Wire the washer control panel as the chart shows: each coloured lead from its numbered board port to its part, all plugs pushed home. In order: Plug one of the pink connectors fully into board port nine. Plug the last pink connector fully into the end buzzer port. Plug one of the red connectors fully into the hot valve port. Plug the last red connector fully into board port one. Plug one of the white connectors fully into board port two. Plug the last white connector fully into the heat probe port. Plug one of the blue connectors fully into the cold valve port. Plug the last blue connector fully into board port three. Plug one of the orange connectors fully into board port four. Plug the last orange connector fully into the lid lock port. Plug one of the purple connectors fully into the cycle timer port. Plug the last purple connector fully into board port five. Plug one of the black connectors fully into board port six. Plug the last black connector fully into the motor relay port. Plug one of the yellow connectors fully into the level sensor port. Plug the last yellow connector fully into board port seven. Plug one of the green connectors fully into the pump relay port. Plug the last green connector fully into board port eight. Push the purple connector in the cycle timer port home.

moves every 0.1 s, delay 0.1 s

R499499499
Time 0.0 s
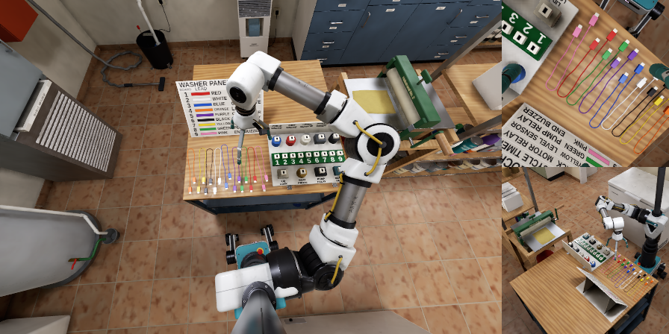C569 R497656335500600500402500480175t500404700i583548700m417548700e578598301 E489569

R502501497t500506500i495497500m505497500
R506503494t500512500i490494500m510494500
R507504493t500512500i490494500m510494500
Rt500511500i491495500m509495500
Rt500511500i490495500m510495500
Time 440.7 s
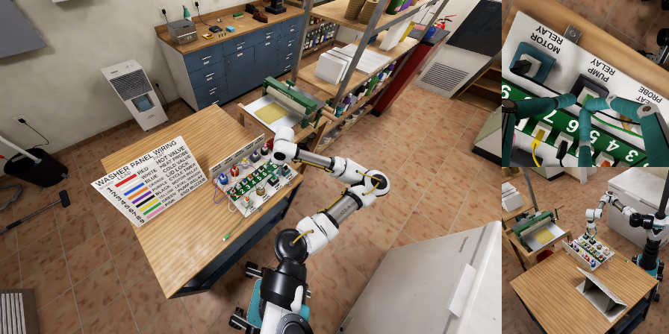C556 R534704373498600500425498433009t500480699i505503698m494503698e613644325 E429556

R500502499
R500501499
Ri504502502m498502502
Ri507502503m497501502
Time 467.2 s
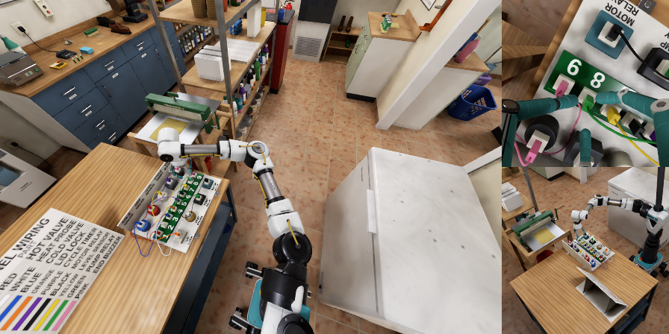C556 R416704368499600498469498405039t500483699i520510699m467519699e507647361 E429556

R501497499
hold
hold
hold
Ri488494500m510494500
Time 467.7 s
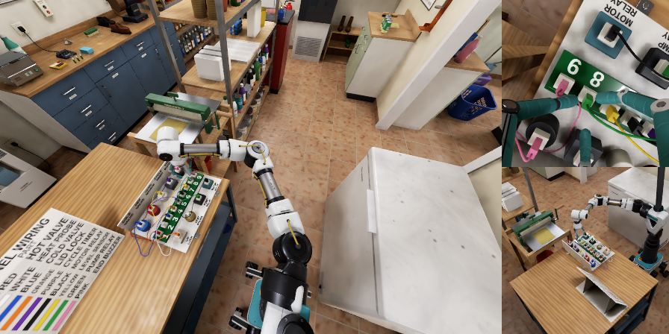C556 R416703368499600498470498405039t500483699i520510699m467519699e507647361 E429556

Ri488494501m514492502
Rm514492502
Rm515492500
Rm513492499
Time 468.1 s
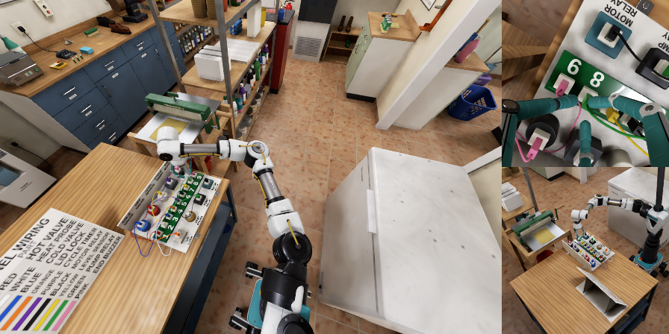C556 R416703368499600498470498405021t500483699i509505700m479512701e507647361 E429556

hold
hold
hold
hold
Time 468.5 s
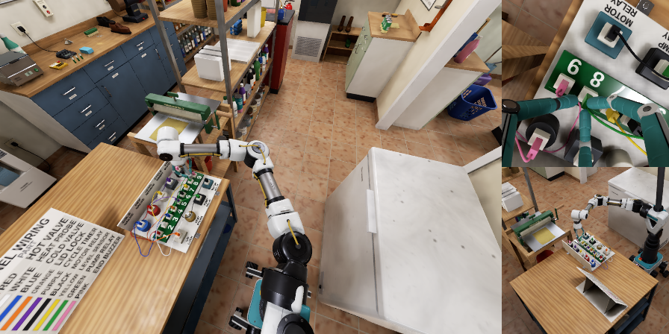C556 R416703368499600498470498405011t500483699i508504700m492504700e507647361 E429556

R501499500
R501501500
R501503500
R501505499
R501507499
R501510498m500501500
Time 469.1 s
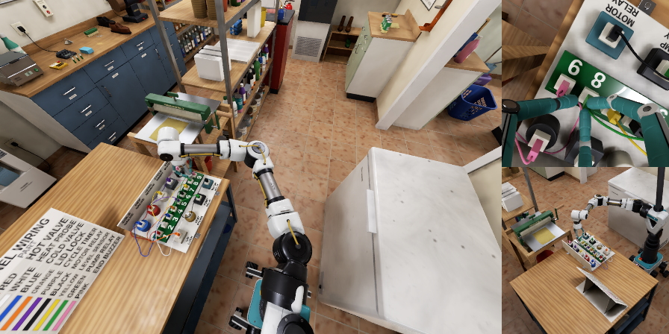C556 R416704368499600498470498405010t500483699i508504700m492504700e507647361 E429556

R501514499
R501517499i500502500m501503500
R501517500i500503501
Ri501505503m502505502
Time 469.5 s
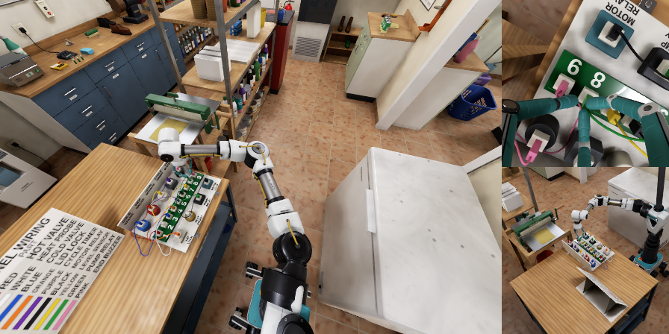C556 R415705369498600498470498405009t500483699i506503698m492503698e507648362 E429556

R501506499i503505505m500505504
R501502499
R501501498e498497499
hold
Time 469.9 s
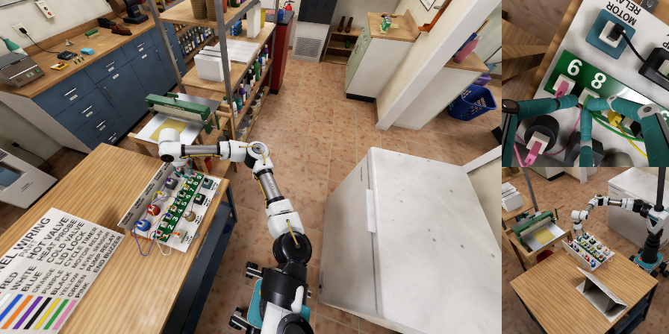C556 R415705369499600498470498405009t500483699i506505699m494505699e507648362 E429556

Ri502499500m497499500
Ri503498499m496497499
Ri504497498m495496498
Ri505497499m495496499
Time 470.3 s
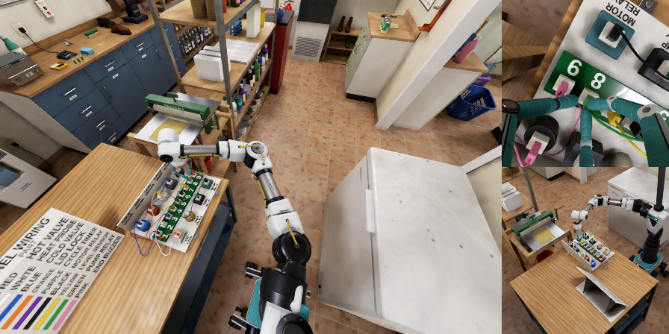C556 R415706369499600498470498405009t500483699i506505699m493505699e506648361 E429556

R501495499t500498500i511507501m489507501
R501483499t500493501i517512502m484513502
R501469498t500487500i520515501m479517501
R503457497t500487500i513508500m487509500
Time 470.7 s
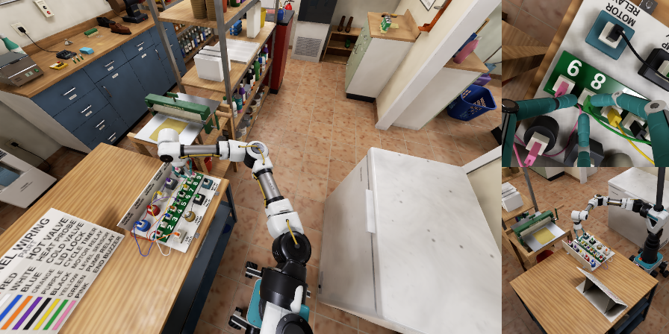C556 R415705369499600498470498405026t500480699i517509699m483509699e507647361 E429556

R512452492i505503500m494503500
R526453486m500499500
R543457477t500499500e531488507
R559463469
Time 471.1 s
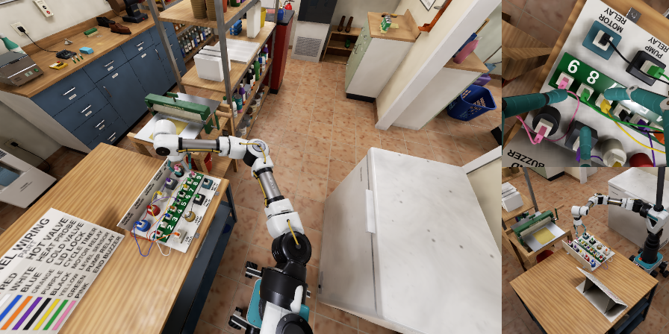C556 R417694368499600498470498405055t500467699i529517699m470517699e508643361 E429556

R569469464
R574473461
R575476460
R575476460
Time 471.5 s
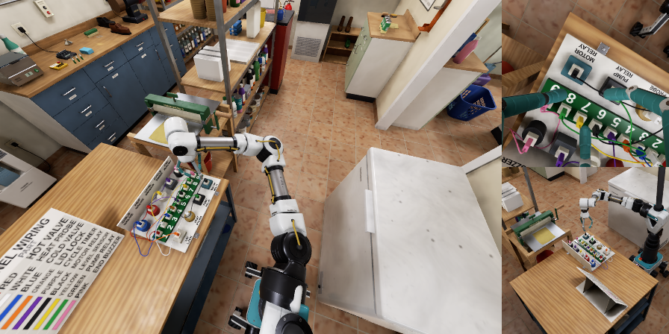C556 R437682357498600499470499405054t500467699i529517699m471517699e524642364 E429556

R568479464
R556482471
R538488479
R521493487
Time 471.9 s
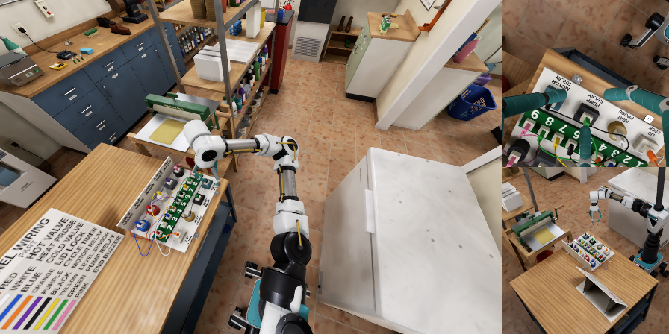C556 R456676348498600499470499405054t500467699i529517699m471517699e539644365 E429556

hold
hold
hold
hold
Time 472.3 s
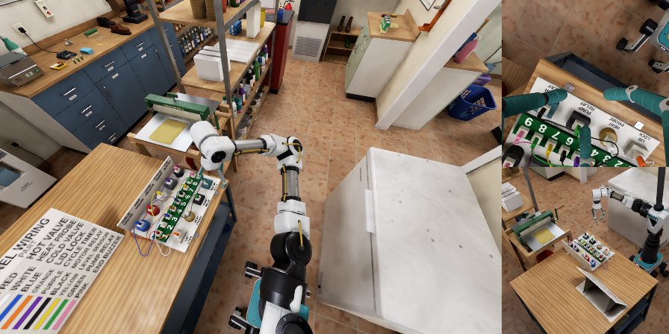C556 R463674344499600499470498405054t500467699i529517699m471517699e542644365 E429556

R487500502t500503500i498499500m502499500e492496499
R472502507t500508500i493496500m507496500e481492499
R450505513t500512500i490494500m510494500
R434508517t500510500i491495500m510495500
